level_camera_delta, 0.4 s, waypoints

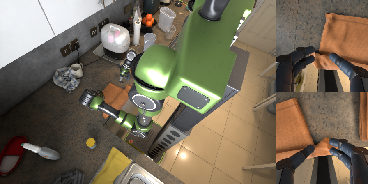R -30 909 688, -1 100 1, 63 0 78, 31, tips 0 -25 146, 12 23 146, -12 24 147. L -193 910 451, -1 100 0, 41 0 91, 31, tips 0 25 146, 12 -24 147, -12 -23 147. Base. Camera 1903, 7 84 54, 100 -9 0

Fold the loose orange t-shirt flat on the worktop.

R391497521499492499500t500500500i500500500m500500500 L432497568499513499499t500500500i500500500m500500500 B500500500
